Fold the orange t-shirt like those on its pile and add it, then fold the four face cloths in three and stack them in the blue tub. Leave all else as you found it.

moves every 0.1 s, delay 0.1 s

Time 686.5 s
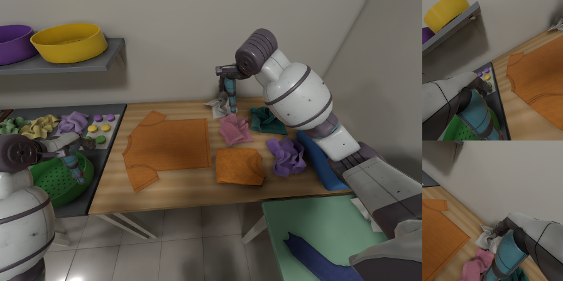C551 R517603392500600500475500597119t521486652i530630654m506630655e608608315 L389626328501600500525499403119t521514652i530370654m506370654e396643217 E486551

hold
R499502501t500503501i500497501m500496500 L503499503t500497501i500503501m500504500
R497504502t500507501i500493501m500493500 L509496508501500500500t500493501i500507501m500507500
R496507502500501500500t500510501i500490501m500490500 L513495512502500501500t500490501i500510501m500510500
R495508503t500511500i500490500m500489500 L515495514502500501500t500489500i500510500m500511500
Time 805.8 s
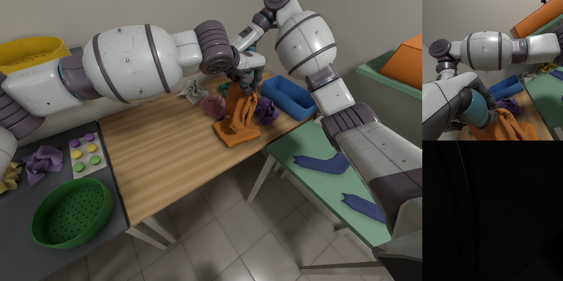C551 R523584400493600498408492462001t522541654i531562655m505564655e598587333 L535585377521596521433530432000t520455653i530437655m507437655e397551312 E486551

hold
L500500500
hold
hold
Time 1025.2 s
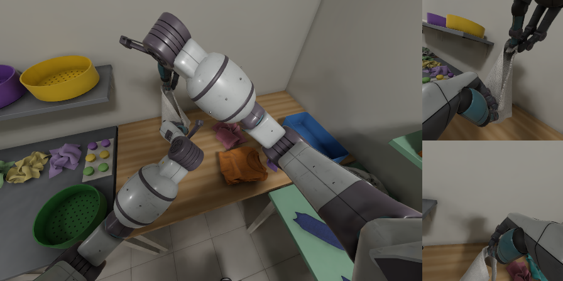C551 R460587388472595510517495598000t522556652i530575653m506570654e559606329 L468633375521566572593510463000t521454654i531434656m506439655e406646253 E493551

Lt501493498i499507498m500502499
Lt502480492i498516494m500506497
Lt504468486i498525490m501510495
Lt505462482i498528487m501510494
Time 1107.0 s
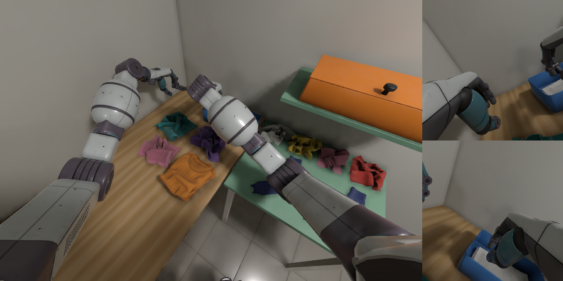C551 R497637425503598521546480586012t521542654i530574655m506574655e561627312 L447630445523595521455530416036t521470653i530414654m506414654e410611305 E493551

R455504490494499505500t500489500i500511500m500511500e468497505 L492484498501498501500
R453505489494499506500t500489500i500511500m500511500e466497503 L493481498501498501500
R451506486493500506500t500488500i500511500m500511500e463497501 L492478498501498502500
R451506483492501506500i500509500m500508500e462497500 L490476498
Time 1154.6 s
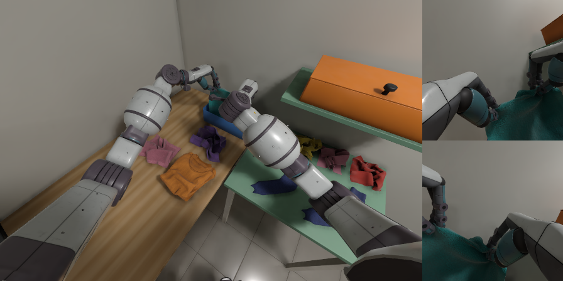C551 R542620415518583553553446566000t523548653i532567655m503561654e598631294 L507620435556580520446554436000t521454653i530435655m505437655e424615307 E493551

R513509517 L513509520
R510512513 L511511515
R508513509500500501500 L508512510500500501500
R505515506 L506515507
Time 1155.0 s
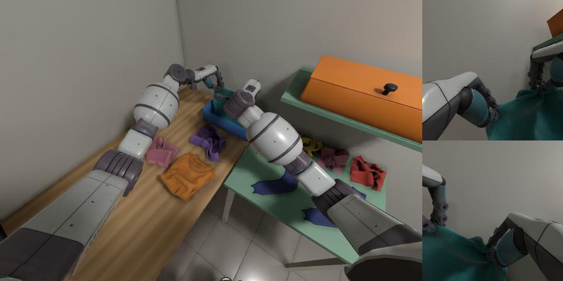C551 R546625421518583553553447566000t523548653i532567655m503561654e599630294 L512625442556581520446554436000t521454653i530435655m505437655e432611311 E493551

R504516505499500501500 L504515505499499501500
R503516503e503501498 L503515504499499501500
R503514503e503500498 L502514503
R503512502499500501500 L502513502500500501500
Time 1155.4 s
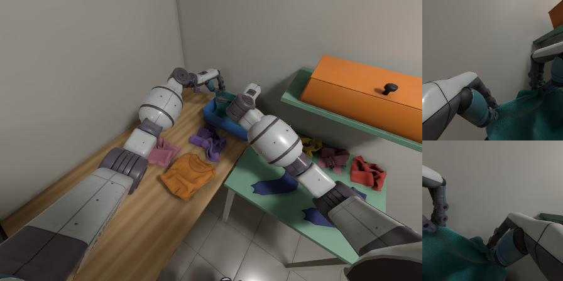C551 R548632423517584552554448566000t523548653i532567655m503561654e600631293 L513631444555581519445552435000t521454653i530435655m505437655e435611312 E493551

R502510501 L501511501
R501506500
L500503500
hold
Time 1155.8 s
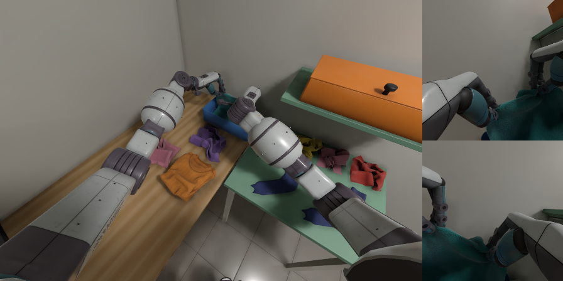C551 R548635423516584552554449567000t523548653i532566655m503561654e600631292 L514634444554582519445552435000t521454653i530435655m505437655e436611312 E493551

R500500500
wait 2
L500500500499500500500
R500500499 L499500499
R499502498 L498502498499500501500
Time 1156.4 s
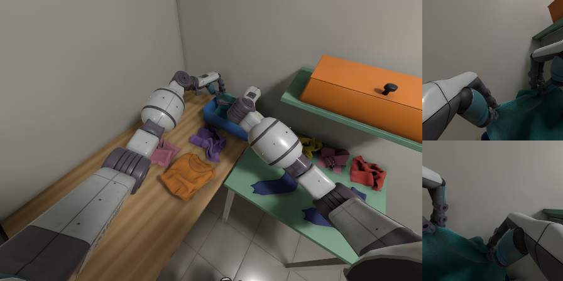C551 R548635423516584552554449567000t523548653i532566655m503561654e600631292 L514634444554582519445551434000t521454653i530435655m505437655e436611312 E493551

R498504496499500501500 L498504496
R497505495498500501500 L497505495499500501500
R496505494498500501500 L496506495499500501500
R496506493498500501500 L496506494498500501500
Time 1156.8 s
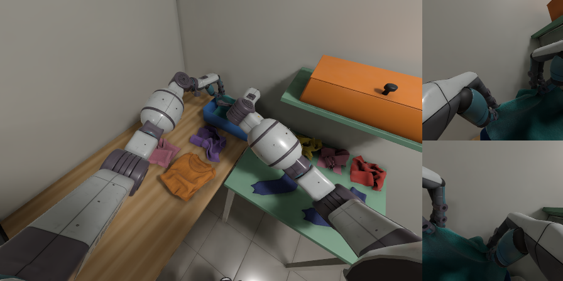C551 R547637421515585550555451568000t523548653i532566655m503561654e599632291 L512636442553583518444550433000t521454653i530435655m505437655e435612311 E493551

R496508492498500502500 L496508492498500502500
R495508491498500502500 L495509491498500502500
R494509490497500502500 L494510490497500502500
R493511488497500502500 L493511489497501502500
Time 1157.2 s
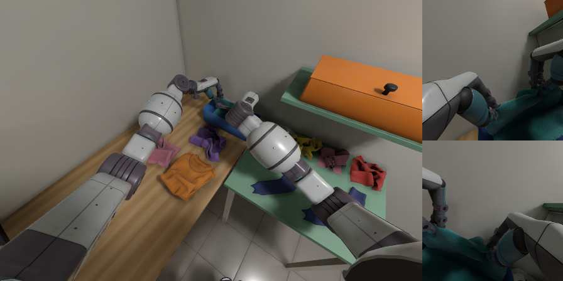C551 R544640417512587547556455569000t523548653i532566655m503561654e598634289 L510640438550585515443546432000t521454653i530435655m505437655e432615309 E493551

R492512486497500503500e499504493 L492512487497501503500
R492513485496500503500 L492513486496500503500
R493511488496500503500 L492512487496500503500
R495512492497500502500 L494512492497500502500
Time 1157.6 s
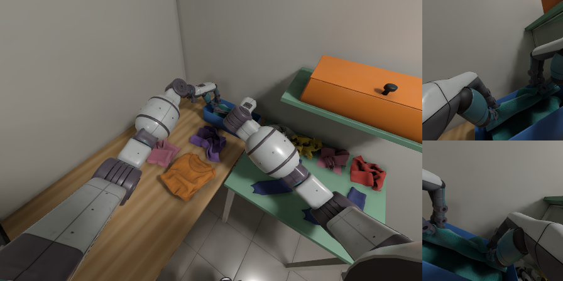C551 R541646412508590543558461572000t523548653i532566655m503561654e597637286 L507646433547588510441540430000t521454653i530435655m505437655e428617306 E493551

R498511497498501501500 L498511497498500501500
R502510502 L502510502
R505509506500500500500 L505509505
R507507508 L507507508
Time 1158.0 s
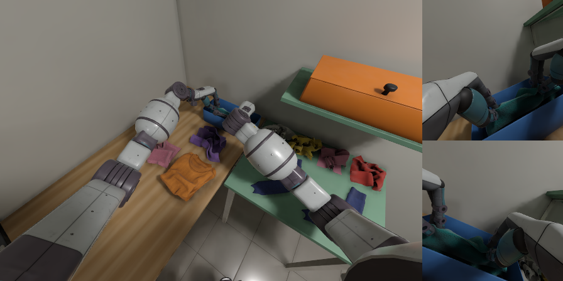C551 R541650412508591541558462572000t523548653i532566655m503561654e597637285 L507650433546588509441538429000t521454654i530435655m505437655e429617306 E493551

R507506509 L507505509501500500500
R507504509 L506504510
R507504509501500499500 L506505510
R507504509e504496504 L506504509
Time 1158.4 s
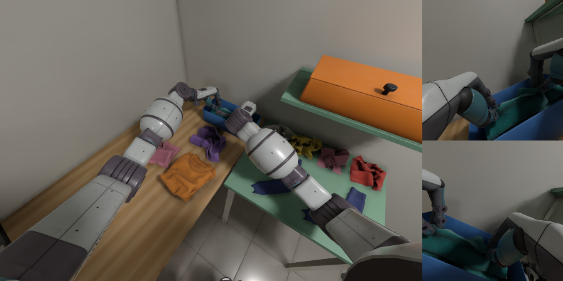C551 R544652416508590542558462572000t523548653i532566655m503561654e597637286 L510652437546588509441539429000t521454654i530435655m505437655e434615309 E493551

R505504508 L506503508
hold
R501500501
hold
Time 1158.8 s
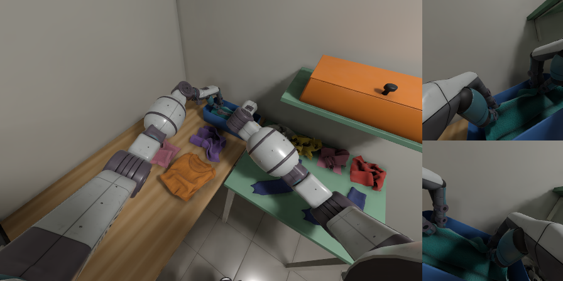C551 R546653418509590542558461572000t523548653i532566655m503561654e598636287 L512653439546588509441539429000t521454654i530435655m505437655e436613311 E493551

hold
hold
hold
hold
hold
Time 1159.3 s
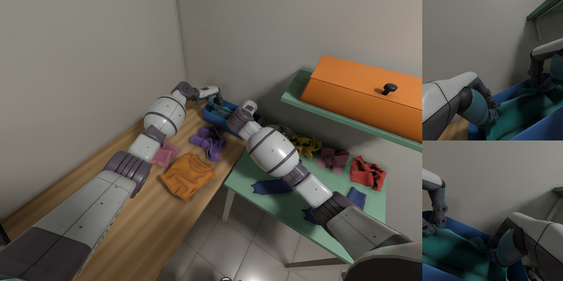C551 R546653418509590542558461572000t523548653i532566655m503561654e598636287 L512653439546588509441539429000t521454654i530435655m505437655e436613311 E493551

R500501499 L499501500
R499504499 L499503499501500499500
R499506498501500499500 L499506498
R499507498 L498507498501500499500
R499505498 L498505499
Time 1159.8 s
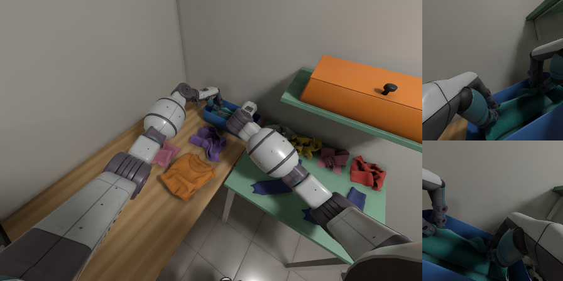C551 R546655417509590543558460571000t523548653i532566655m503561654e598637286 L511655438547588510441540430000t521454654i530435655m505437655e436615309 E493551

R498504498501500500500 L499504499
R499503499 L500503499
hold
hold
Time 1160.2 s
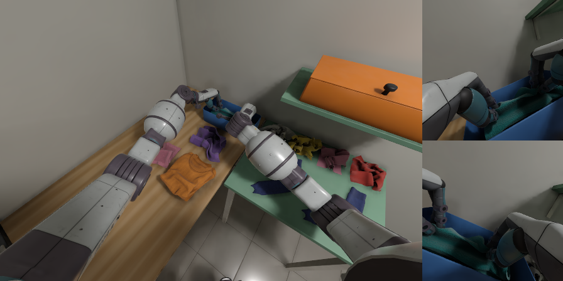C551 R545656417509589544558459571000t523548653i532566655m503561654e598637285 L511656438547587511441541430000t521454653i530435655m505437655e436615309 E493551

hold
Ri496475488 Lt505463484
Rt501524490i497484493m503496496 Lt504474490i499516493m501504496
Rt499502498i498502498m502511500 Lt502496497i500494500m501490499
Rt498487500i498517500m502519500 Lt501511500i500490498m501483500
Rt499483500i499518500m502515499 Lt501515500i500482499m501484500
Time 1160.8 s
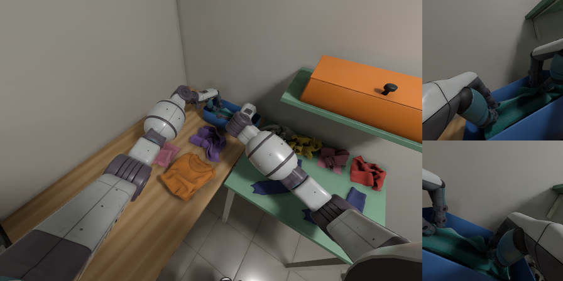C551 R545656417509589544558459571000t522548652i531570655m505568654e598637285 L511656438547587511441540430002t521453652i529431656m505431654e436615309 E493551

Rt499482501i499515499m501515500 Lt501517501i500483499m500487501
Rt500493500i500504499m500507500 Lt500507500i500490500m500494500
Ri500499500m500503501 Lt500501500i500499500m500498500
Rt500502500
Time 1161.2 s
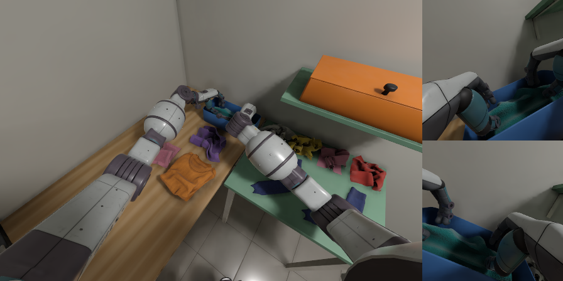C551 R545656417510589544558459571033t521531653i530585654m506584654e598637285 L511656438547587511441540430033t522469653i530415654m506416654e436615309 E493551

hold
Rm500499500
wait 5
R500499500 L500499501
R501497501 L501497501
